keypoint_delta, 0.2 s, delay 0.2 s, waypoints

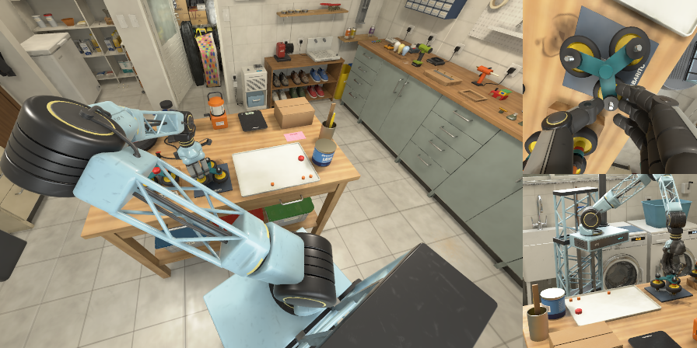R -301 717 626, 0 100 0, 56 0 -83, 23, tips 0 -22 176, 30 18 177, 0 24 178, -30 18 177. Camera 1711, 0 76 65, 100 0 0

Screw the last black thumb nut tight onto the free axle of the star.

R500501499498500504502500496t500499500i500500500m500501500r500500500
